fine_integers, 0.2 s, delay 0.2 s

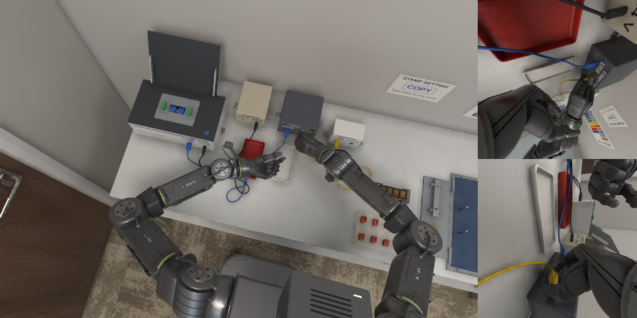R 621 10 42, 74 3 -67, -6 100 -2, 13, tips 13 22 105, 13 58 105, 6 37 58, -8 34 51, -18 33 47. L 504 85 128, 49 -79 38, 0 43 90, 13, tips 13 -22 105, 13 -57 105, 5 -36 62, -8 -34 56, -18 -33 50. Base. Camera 140 138 1159, 30 7 -95, 24 -97 1
62135,978,4176,-793,23030,127,1334,1334,2168,10456,1307,5802,10522,566,3723,5815,-815,3380,5111,-1848,3331,4652,50401,8478,12791,10967,4571,2809,1252,1322,-2155,10480,1294,-5696,10512,517,-3638,6209,-801,-3405,5570,-1829,-3313,4963,0,0,0

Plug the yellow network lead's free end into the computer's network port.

61208,932,5154,-794,23031,129,1324,1312,2087,10454,1303,5800,10502,566,3691,6198,-815,3480,5411,-1748,3331,4752,50413,8487,12790,10968,4570,2810,1261,1347,-2167,10478,1278,-5681,10506,508,-3647,6227,-802,-3407,5582,-1736,-3322,5040,0,1,-3
